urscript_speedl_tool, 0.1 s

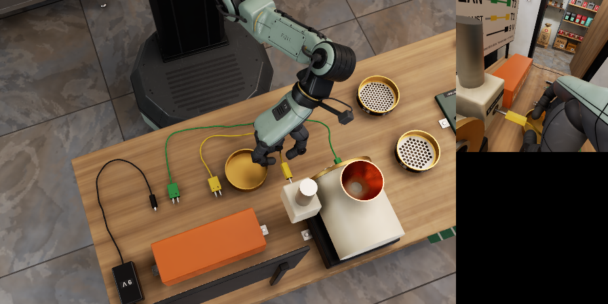R 96 1073 365, 10 94 -33, -96 0 -30, 11, tips 22 35 129, 23 77 131, 8 52 84, -13 48 75. Base. Camera 1187, -2 94 34, 100 2 0

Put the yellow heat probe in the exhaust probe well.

speedl(in_tool([0.000, 0.000, 0.000, 0.00, 0.00, 0.00]), a=5)
rq_move(235)
set_thumb([0.000, 0.000, 0.000])
set_index([0.000, 0.000, 0.000])
set_middle([0.000, 0.000, 0.000])
set_ring([0.000, 0.000, 0.000])
set_base([0.000, 0.000, 0.00])
